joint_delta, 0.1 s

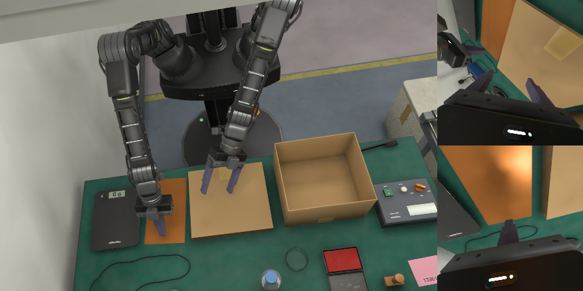R joints -9 45 -21 96 -16 14 11, 652 -256 847, 42 -3 -91, 7 100 0, 0. L joints -25 38 -5 121 6 -13 27, 558 -56 916, 55 -41 -73, -13 82 -56, 86. Torso joints 589. Camera 1009 28 1969, -50 -5 -86, 9 99 -12

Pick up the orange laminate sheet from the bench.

R507503502494501494498501 L652509655541393435545493
